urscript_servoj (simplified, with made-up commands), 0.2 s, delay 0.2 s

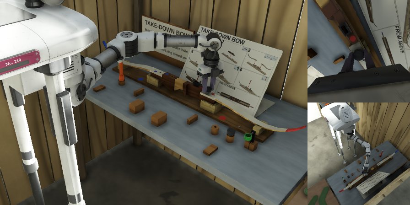R joints -18 97 93 66 -98 -90 -120, 860 -162 909, 0 0 -100, 95 -30 0, 30. Torso joints 611. Base. Camera -316 -922 1682, 62 58 -53, 69 -73 1
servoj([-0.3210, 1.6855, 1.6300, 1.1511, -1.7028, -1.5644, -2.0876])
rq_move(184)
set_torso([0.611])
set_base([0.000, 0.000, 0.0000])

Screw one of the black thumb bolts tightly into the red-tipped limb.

servoj([-0.3147, 1.6664, 1.6069, 1.1458, -1.6697, -1.5879, -1.1564])
rq_move(255)
set_torso([0.612])
